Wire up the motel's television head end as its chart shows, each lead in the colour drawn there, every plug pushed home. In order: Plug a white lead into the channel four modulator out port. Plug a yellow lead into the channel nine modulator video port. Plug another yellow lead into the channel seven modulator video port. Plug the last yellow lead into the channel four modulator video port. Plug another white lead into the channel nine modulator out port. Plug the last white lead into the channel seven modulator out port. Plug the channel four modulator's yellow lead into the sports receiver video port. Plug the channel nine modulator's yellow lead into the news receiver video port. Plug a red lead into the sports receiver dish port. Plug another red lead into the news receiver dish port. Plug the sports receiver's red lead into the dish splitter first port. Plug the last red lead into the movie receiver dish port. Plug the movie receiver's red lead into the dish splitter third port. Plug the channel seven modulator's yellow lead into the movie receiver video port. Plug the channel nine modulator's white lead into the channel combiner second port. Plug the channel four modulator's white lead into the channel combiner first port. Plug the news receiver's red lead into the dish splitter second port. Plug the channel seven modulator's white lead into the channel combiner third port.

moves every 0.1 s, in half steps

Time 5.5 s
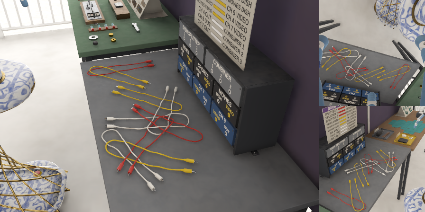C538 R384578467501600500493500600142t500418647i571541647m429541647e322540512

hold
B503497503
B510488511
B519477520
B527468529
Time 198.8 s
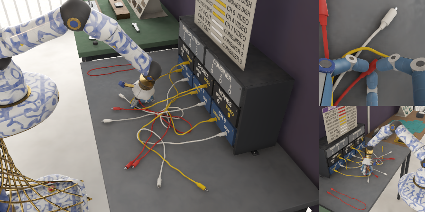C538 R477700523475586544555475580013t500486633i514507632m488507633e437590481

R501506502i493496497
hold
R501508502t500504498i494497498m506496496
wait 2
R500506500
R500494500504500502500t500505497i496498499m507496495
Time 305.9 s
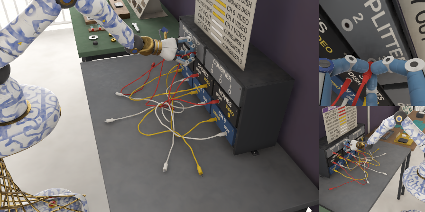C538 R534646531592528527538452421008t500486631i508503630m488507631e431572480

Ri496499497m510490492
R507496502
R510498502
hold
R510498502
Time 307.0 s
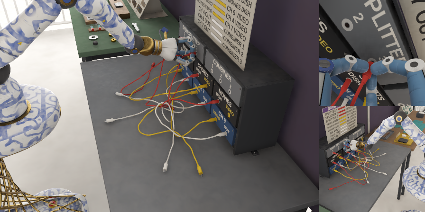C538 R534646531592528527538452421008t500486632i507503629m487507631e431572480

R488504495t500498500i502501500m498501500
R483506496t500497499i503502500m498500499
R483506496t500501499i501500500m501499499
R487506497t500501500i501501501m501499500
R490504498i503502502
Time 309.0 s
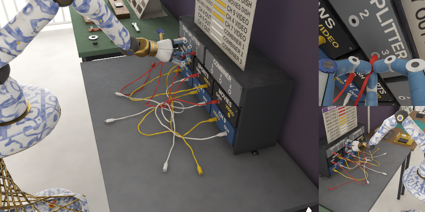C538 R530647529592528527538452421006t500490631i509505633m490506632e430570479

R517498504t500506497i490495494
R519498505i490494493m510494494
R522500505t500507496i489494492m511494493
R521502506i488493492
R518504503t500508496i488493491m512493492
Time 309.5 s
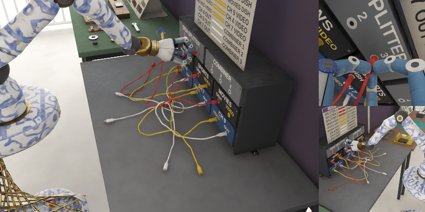C538 R531647530592528527538452421006t500490631i509505632m490505632e430571480

R518508503
R514506501t500509495i486493490m513493491
R511504501
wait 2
Rt500508495i487493490
Rt500502498i495497495m505497496
Rt500494501i503502499m497502500
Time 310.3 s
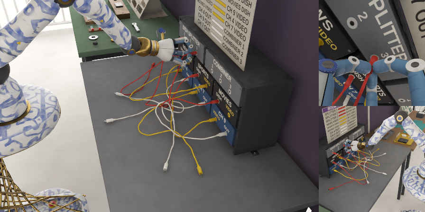C538 R531647530592527527538452421006t500490631i509505632m490505631e430571480

Rt500492501i506504500m494504501
R510502499t500491503i507505502m493505503
hold
Rt500498501i502502501m498501501
hold
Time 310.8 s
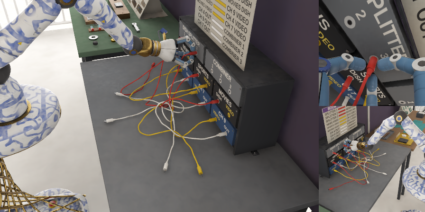C538 R532647530592528527538452421022t500481633i516509633m483510633e431571480

R493498498t500497500i503502500m497502500
R479490494
R467476491
R460464489
R460454476500506500500
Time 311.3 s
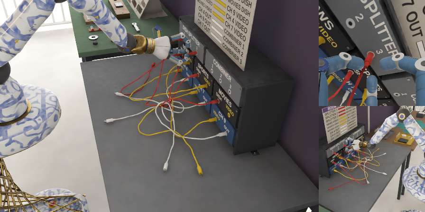C538 R526643528592528527538452421028t500478633i519511633m481511633e426566478

R464446460500514500500
R476456434500526503500
R493478401501538504500
R506498386504550505500
R514510382507562505500
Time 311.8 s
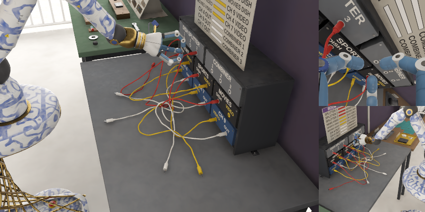C538 R521635507596530502516454413029t500478633i519511633m480511633e415557477

R514530389512568505500
R514558395517572504500
R513576400521574506500
R511580404525576505500
R512566402528574508500e562560490
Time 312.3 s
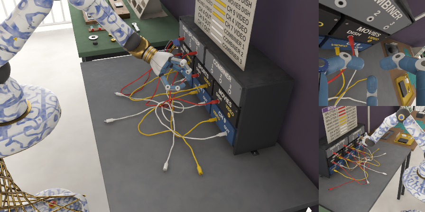C538 R525650477577539450460469414029t500478633i519511633m480511633e427568482

R514542398530572514500e551546465
R514524389534566521500
R516520388536556530500
R515538393534542534500
R514570410528528531500
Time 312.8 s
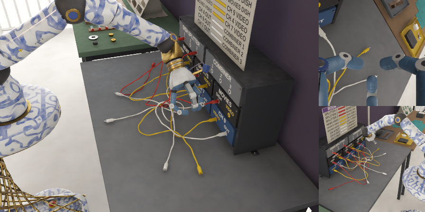C538 R528660448530570435424477440029t500478633i519511633m480511633e440581467

R510592434522518523500
R507596452517510517500
R505588462513506513500
R504574468511506509500
R504556473507504505500
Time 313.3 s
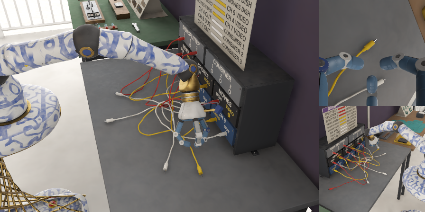C538 R529684435510583445421472445029t500478633i519511633m480511633e449602457

R502542477504502502500
R502526483
hold
hold
hold
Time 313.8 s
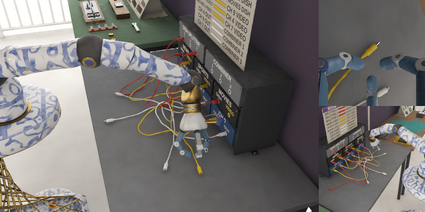C538 R530690431509584446421473445029t500478633i519511633m480511633e450607455

R500500500
R503504495500498500500
R507512484
R511520475500498500500
R513528471500496500500
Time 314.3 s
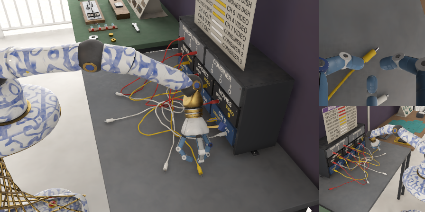C538 R532694427509584446422473444029t500478633i519511633m480511633e451610454

R512528477500496500500
R507528484
R504524492
R502518496499498498500
R502512499
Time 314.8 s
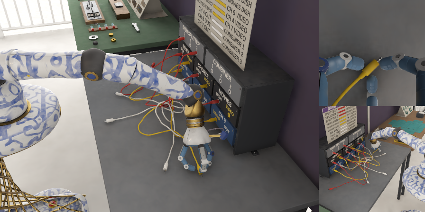C538 R533700424511584446423473442028t500478633i519511633m481512633e452617453

hold
hold
Rm500499500
Rt500506501i495497500m504497500
R499508498
R499508498t500505500m504497500
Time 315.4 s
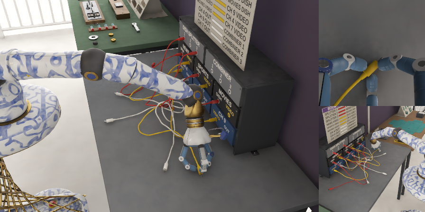C538 R534700424512584447423474442019t500484633i515509633m484510633e452617453

Rt500504500i495497500m505497500
Rt500504500i495497500
Rm505497500
Rt500500499i498499499m502499498
Rt500501497i496497497m504497496
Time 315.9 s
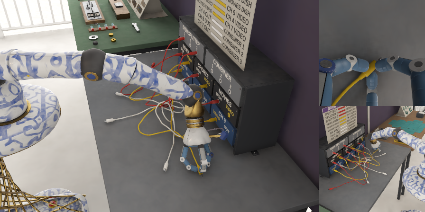C538 R534700424511584446423473442013t500486633i513507633m487508633e452617453

hold
Rm503498497
R498506501i497499499
R498508501
Ri498500501
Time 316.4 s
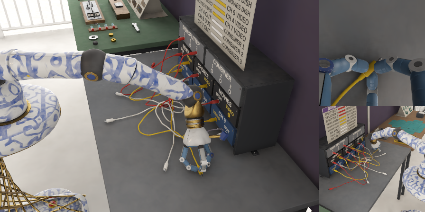C538 R533700424511584446423473442012t500486631i511506630m488508632e452617453

hold
R498500501
R498486501
R497466503498496501500t500502499i499500501m503496498
R497446505491488502500t500504498i498499499m504495497
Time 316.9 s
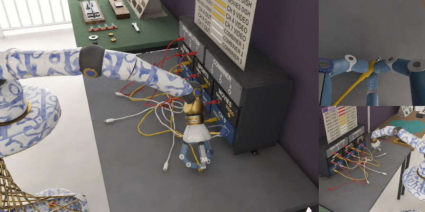C538 R533695424512583445425472441011t500485632i510506632m488508632e451614453

R498450504490486501500i498498499
R498476501t500505497i497498498m505494496
hold
R500500500
Ri499499500
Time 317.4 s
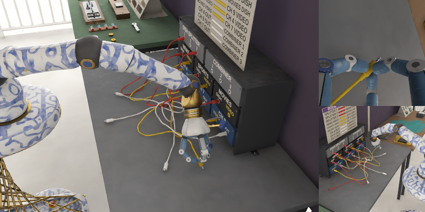C538 R533690425515581443428470438010t500486632i508505630m488507632e450607453

R500500500498500501500
R498494501498496501500
R498470507487482500500
R493444511476464499500t500506497i500500501m505493495
R490436516472452497500
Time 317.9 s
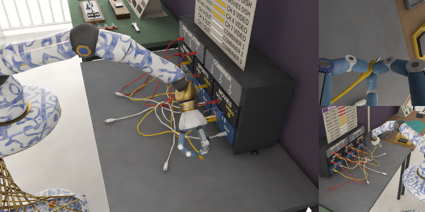C538 R532682426526573437440461430010t500486632i508505631m488507632e448598455

R486440517472448495500
R483448520474446493500
R481454521478448492500
R479460525482450491500t500506496i501500501m506493494
R476464528488448492500
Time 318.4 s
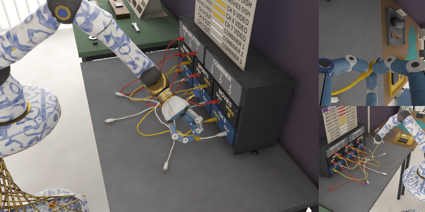C538 R528669433562556445475448418010t500486632i509505631m488507632e437575461

R472468529494448492500m506492494
R473470530499450496500t500507495i499499500m507492493
R488474539503448497500i498498499m508491493
R506480545504448499500t500508494i497498498m509491492
R529494544508446501500
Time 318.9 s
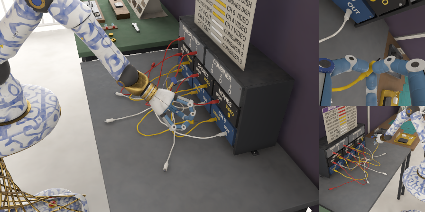C538 R525662444582554481514449415010t500486632i509504631m487506632e426564452

R550506539511444504500t500507495i498499499
R564514533512446505500
R568516529512452505500
R570516522511464504500i500500501
R567516515510478502500
